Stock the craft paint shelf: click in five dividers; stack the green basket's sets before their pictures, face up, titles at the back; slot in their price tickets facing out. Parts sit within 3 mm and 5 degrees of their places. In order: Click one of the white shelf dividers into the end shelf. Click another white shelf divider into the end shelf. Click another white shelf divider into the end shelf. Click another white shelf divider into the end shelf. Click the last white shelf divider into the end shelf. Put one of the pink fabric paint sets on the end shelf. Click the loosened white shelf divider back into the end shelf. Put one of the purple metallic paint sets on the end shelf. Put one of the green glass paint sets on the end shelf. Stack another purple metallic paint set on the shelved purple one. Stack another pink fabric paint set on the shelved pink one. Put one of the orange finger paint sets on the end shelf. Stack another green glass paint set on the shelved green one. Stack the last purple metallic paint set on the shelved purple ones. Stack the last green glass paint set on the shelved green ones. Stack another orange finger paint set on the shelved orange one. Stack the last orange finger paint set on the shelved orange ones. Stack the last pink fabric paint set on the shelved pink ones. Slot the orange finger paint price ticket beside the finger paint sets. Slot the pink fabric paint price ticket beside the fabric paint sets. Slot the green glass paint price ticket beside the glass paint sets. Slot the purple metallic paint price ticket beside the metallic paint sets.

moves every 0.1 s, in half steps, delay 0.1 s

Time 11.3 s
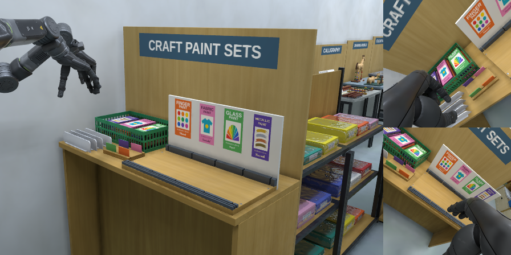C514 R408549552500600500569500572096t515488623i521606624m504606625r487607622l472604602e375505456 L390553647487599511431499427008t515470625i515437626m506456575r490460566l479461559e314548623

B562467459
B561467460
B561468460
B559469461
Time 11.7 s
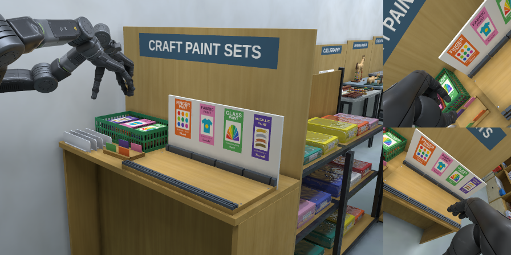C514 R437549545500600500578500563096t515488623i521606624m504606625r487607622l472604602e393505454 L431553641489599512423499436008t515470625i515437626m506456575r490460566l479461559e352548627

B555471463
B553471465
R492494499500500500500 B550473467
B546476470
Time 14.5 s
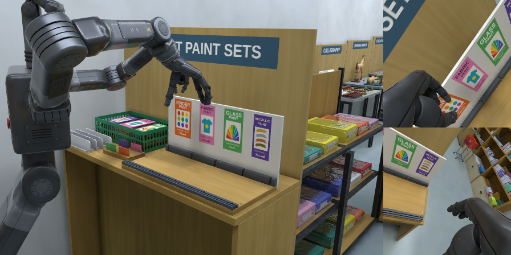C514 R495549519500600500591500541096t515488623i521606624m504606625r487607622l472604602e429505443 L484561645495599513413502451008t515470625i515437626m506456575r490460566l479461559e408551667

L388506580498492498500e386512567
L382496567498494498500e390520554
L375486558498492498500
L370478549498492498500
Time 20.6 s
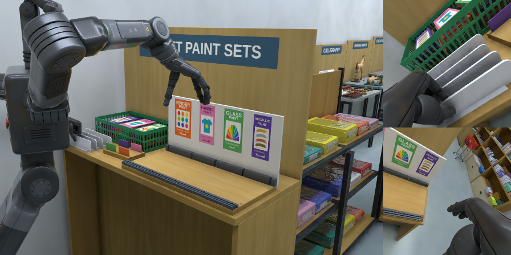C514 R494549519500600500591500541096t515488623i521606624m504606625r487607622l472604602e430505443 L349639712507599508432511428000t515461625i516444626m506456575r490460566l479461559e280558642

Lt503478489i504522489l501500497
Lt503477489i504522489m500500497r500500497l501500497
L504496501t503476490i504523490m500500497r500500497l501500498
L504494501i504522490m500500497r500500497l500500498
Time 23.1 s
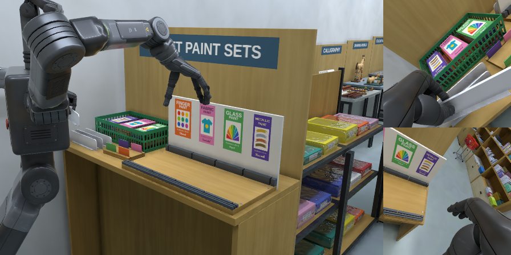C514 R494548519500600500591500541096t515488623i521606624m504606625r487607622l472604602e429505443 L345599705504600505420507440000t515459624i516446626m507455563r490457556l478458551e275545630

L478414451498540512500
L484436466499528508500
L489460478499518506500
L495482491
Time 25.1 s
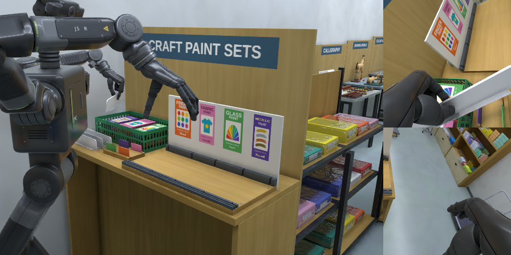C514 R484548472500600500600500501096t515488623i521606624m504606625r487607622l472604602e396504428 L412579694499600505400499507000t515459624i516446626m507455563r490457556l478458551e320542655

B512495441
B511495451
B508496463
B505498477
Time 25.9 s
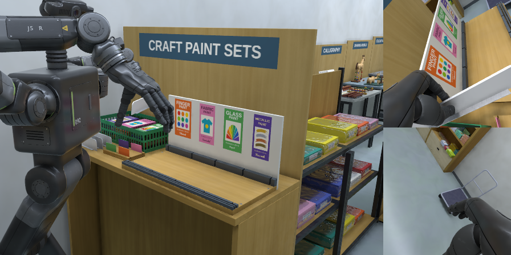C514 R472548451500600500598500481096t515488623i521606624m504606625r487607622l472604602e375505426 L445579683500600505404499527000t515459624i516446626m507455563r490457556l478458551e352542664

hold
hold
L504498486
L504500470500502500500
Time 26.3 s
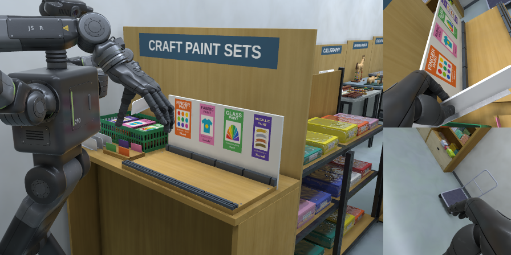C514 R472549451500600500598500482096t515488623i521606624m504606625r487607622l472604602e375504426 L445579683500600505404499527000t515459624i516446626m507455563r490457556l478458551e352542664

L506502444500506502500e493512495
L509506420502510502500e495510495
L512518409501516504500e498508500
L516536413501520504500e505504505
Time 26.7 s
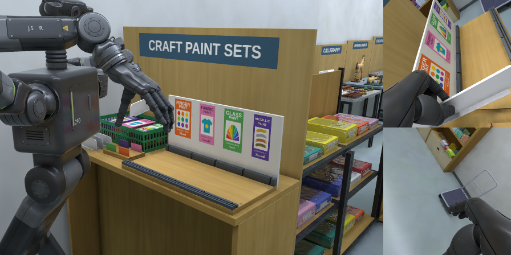C514 R472548451500600500598500482096t515488623i521606624m504606625r487607622l472604602e375504426 L446580671499600506405497531000t515459624i516446626m507455563r490457556l478458551e351543664

L518564442499528506500e516514516
L518588470501534506500e525524524
L517610496501532506500e529528526
L517620506501526504500e533530527
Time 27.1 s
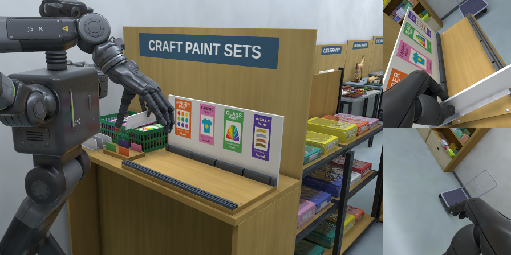C514 R472549451500600500598500482096t515488623i521606624m504606625r487607622l472604602e375505426 L449594661497600507413493549000t515459624i516446626m507455563r490457556l478458551e354546667

L513620506502514502500e528528520
L512610500504506501500
L509592495504500501500
L505564495
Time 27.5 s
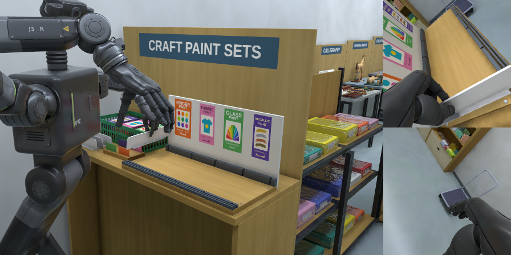C514 R472549452500600500598500482096t515488623i521606624m504606625r487607622l472604602e375505426 L451618662495599509418491557000t515459624i516446626m507455563r490457556l478458551e360551671

L503540496
L502522498
hold
Lt506477490
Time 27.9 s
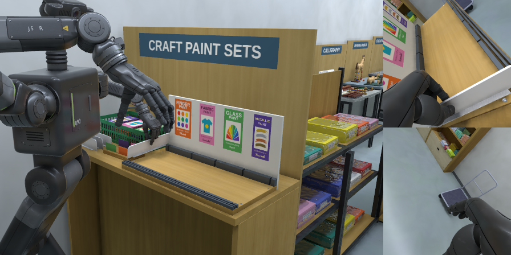C514 R472548451500600500598500482096t515488623i521606624m504606625r487607622l472604602e375505426 L452626662495599509418491556000t515459624i516446626m507455563r490457556l478458551e363552673

L502498500
hold
hold
L502500500
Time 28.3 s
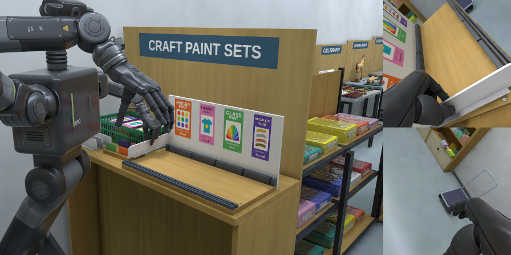C514 R472549451500600500598500482096t515488623i521606624m504606625r487607622l472604602e375505426 L452626662495599510418491556000t516459624i516446626m507455563r490457556l478458551e363552673

L504504503502504500500
L506506503502506502500
L506506503499504504500
L506504501497502504500
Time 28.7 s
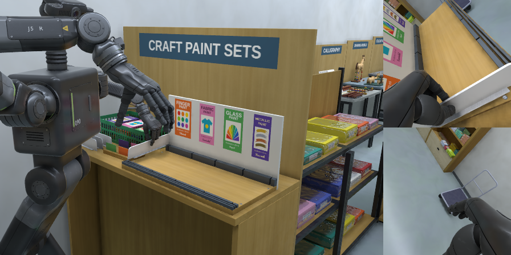C514 R472549451500600500598500482096t515488623i521606624m504606625r487607622l472604602e375505426 L452627663495599510419490558000t516459624i516446626m507455563r490457556l478458551e364552674

L506502499496502501500
L506500497498504502500
L505498495498506502500
L507498495498506502500
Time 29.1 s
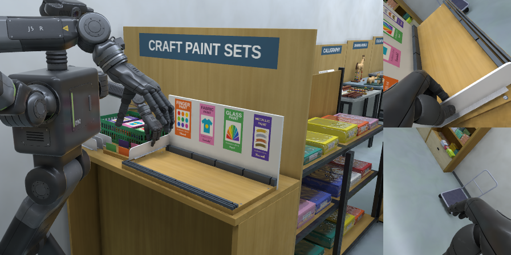C514 R472549451500600500598500482096t515488623i521606624m504606625r487607622l472604602e375505426 L453628663494599508421490560000t516459625i516446626m507455563r490457556l478458551e366553675

L507498495498504502500
L506500497498504502500
L505500497498506500500
L502500498494506497500
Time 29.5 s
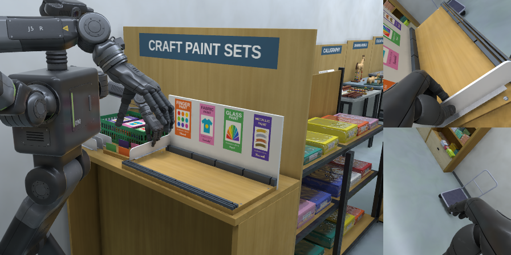C514 R472549451500600500598500482096t515488623i521606624m504606625r487607622l472604602e375505426 L454628662493600507423490563000t516459625i516446626m507455563r490457556l478458551e368553676

L499502504491502493500
L495504507487498490500
L493506509485496490500
L493508509487498490500
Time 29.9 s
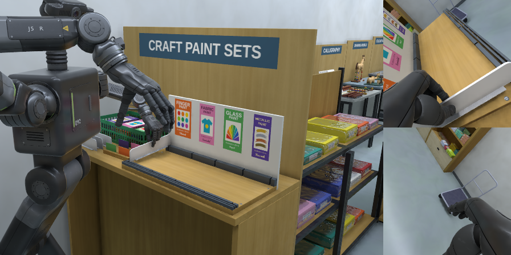C514 R472549451500600500598500482096t515488623i521606624m504606625r487607622l472604602e375505426 L453629662498600500423499564000t516459625i516446626m507455563r490457556l478458551e366556674

L495512509489498492500
L497516508493498495500
L504500501502500502500t503478490
L504498499
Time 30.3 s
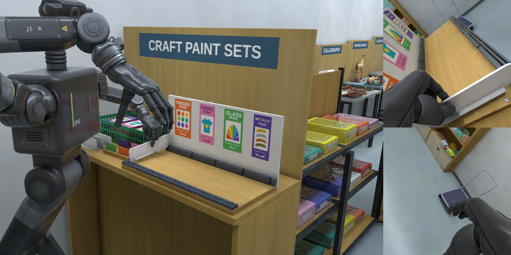C514 R472549451500600500598500482096t515488623i521606624m504606625r487607622l472604602e375505426 L453629663504600493423507563000t516459624i516446626m507455563r490457556l478458551e362561672

hold
hold
hold
hold
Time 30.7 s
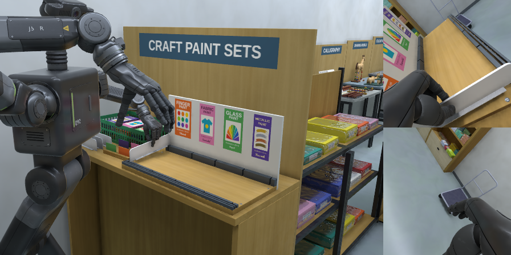C514 R472549451500600500598500482096t515488623i521606624m504606625r487607622l472604602e375505426 L453629663502600495423505563000t516459624i516446626m507455563r490457556l478458551e363559673

L500498498502500502500
L501494496504500503500
L501488494507498505500
L499482494511496506500
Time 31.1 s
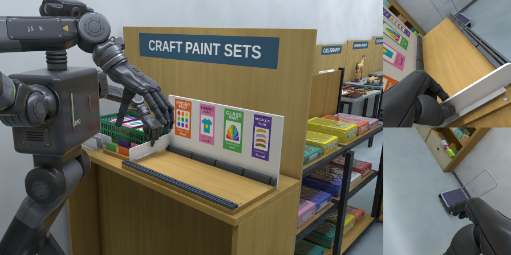C514 R472549451500600500598500482096t515488623i521606624m504606625r487607622l472604602e375505426 L453628663501600497423503563000t516459624i516446626m507455563r490457556l478458551e363558673

L499480492515494506500
L497482492519492507500
L499488494515494506500
L501492496512496504500
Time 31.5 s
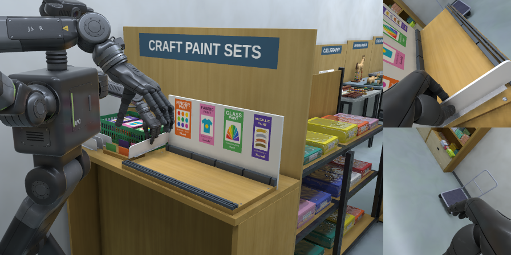C514 R472549451500600500598500482096t515488623i521606624m504606625r487607622l472604602e375505426 L452625662497600508420492560000t516459624i516446626m507455563r490457556l478458551e363552673

hold
hold
hold
hold
L502500498500500502500
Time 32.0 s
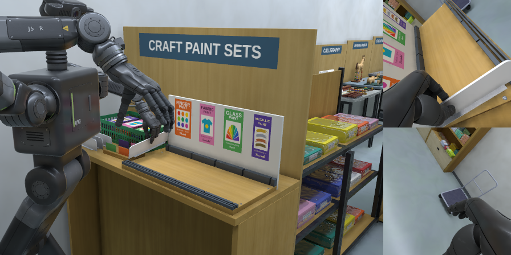C514 R472549451500600500598500482096t515488623i521606624m504606625r487607622l472604602e375505426 L452624662496599511419490558000t516459624i516446626m507455563r490457556l478458551e363549673

L502504498500504502500
L504508501499506504500
L504510501497508504500
L504510501497508504500
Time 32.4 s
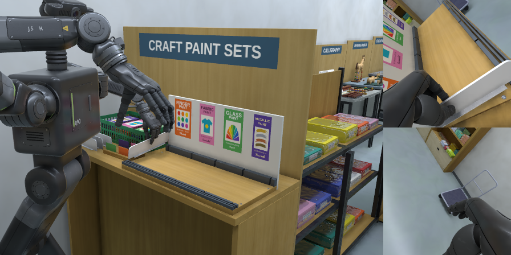C514 R472549451500600500598500482096t515488623i521606624m504606625r487607622l472604602e375505426 L452625662495599511421489560000t516459624i516446626m507455563r490457556l478458551e365549674

L504510501497508504500
L504508501497508504500
L504506501497506504500
L504504501495502503500
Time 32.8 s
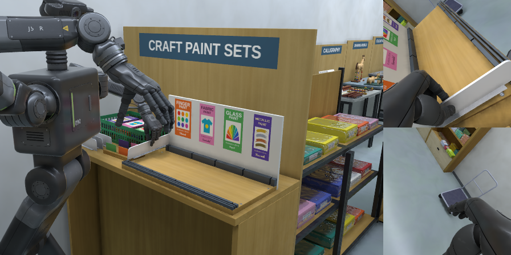C514 R472549451500600500598500482096t515488623i521606624m504606625r487607622l472604602e375505426 L452628662493599510425488565000t516459624i516446626m507455563r490457556l478458551e368550676

L506502499495502503500
L506500497497504504500
L506500497
L506500497500504502500
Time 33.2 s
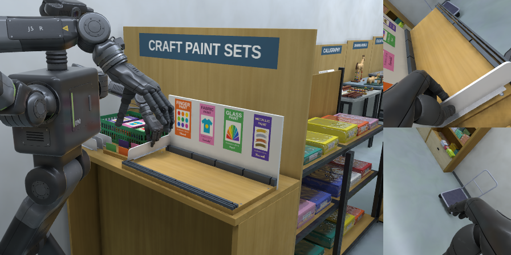C514 R472549451500600500598500482096t515488623i521606624m504606625r487607622l472604602e375505426 L453629662491599507426488567000t516459624i516446626m507455563r490457556l478458551e370551677

L507498495498506502500
L507498495498506502500
L506498497496506499500
L505500497494506497500
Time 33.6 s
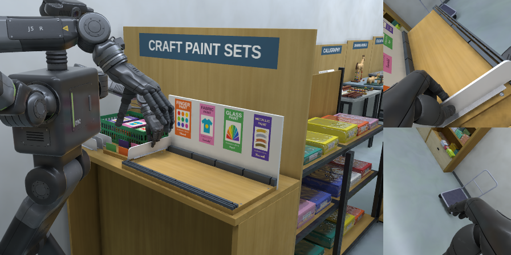C514 R472549451500600500598500482096t515488623i521606624m504606625r487607622l472604602e375505426 L454629662490599507429488569000t516459624i516446626m507455563r490457556l478458551e372551678

L500502500491502493500
L497504506487498490500
L495506509485496490500
L495506509487498490500
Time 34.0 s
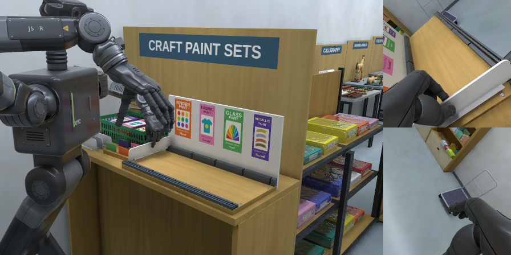C514 R472549451500600500598500482096t515488623i521606624m504606625r487607622l472604602e375505426 L453629662494600501430495571000t516459624i516447626m507455563r490457556l478458551e370554677

L495508507489498490500
L497510506493498493500
L499510506493498495500
L499510506493498495500
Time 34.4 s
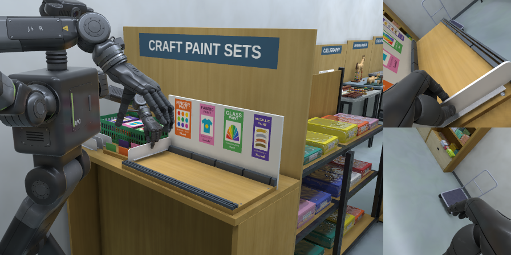C514 R472548451500600500598500482096t515488623i521606624m504606625r487607622l472604602e375505426 L453631664500600493429505570000t516459624i516447626m507455563r490457556l478458551e367559675

L499508504495498495500
L502506502
L504504499500496500500
L506502497500494502500
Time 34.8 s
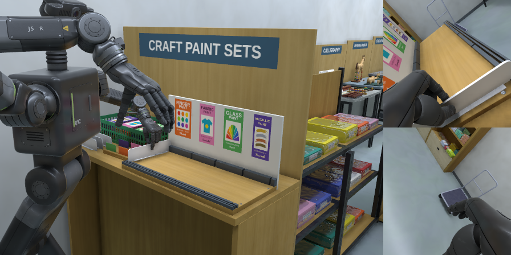C514 R472549451500600500598500482096t515488623i521606624m504606625r487607622l472604602e375505426 L452633664504599489428510569000t516459624i516447626m507455563r490457556l478458551e366562674

L507500493500494500500
L509500493500496500500
hold
L503502496502502498500
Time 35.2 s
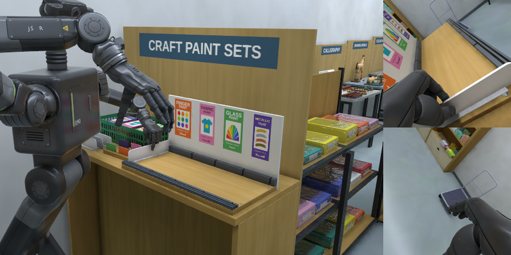C514 R472548452500600500598500482096t515488623i521606624m504606625r487607622l472604602e375505426 L453634664504599489425510566000t516460625i516447625m507455563r490457556l478458551e366561674

L498502500505504497500
L496502501505504497500
hold
L498502500500502500500
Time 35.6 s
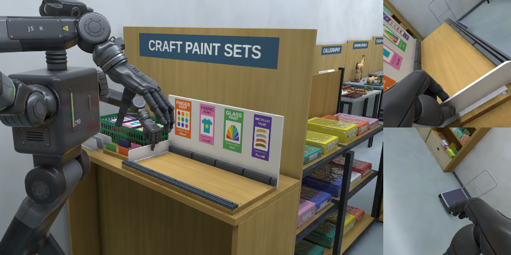C514 R472549451500600500598500482096t515488623i521606624m504606625r487607622l472604602e375505426 L453634664505599491427510567000t516460624i516447625m507455563r490457556l478458551e365561673

hold
hold
L500506500502500500500t503471486i505527485r500500501l500500501
L500508498502500498500t507456472i510541470m500500501
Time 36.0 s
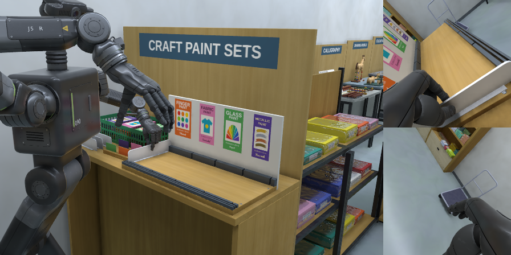C514 R472549451500600500598500481096t515488623i521606624m504606625r487607622l472604602e375505426 L453634664505599491427510568000t516460624i516447625m507455563r490457556l478458551e365562673

L498514498t509448461i513548458
L498520500t509448460i512548457m500501500
L500526500t509450462i513549457m500500499
L502530498t509452461r500500499l501500499
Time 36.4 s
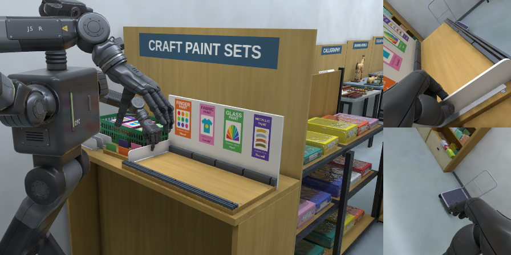C514 R472549451500600500598500482096t515488623i521606624m504606625r487607622l472604602e375505426 L452634664507599492427510568000t515456623i516444625m507455564r490457557l478458551e364562673

L505534497
L507538495t509455464
L507542493
L509546493
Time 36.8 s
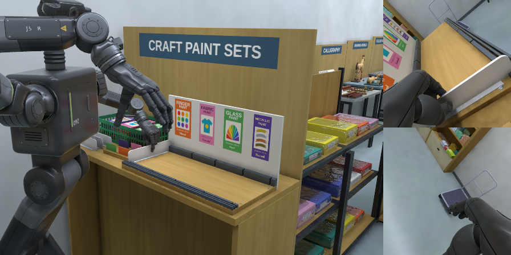C514 R471549451500600500598500482096t515488623i521606624m504606625r487607622l472604602e376505426 L451636665508599492427511568000t515451621i516440626m507455563r490457556l478458551e364563673

L506502501500500500500 B500500500
hold
hold
hold
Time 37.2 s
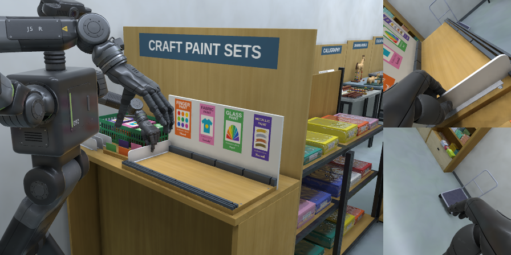C514 R472549451500600500598500482096t515488623i521606624m504606625r487607622l472604602e376505426 L451636665508599492427512567000t516450621i516439626m507455563r490457556l478458551e363564672

hold
L508504499
L506502499
hold
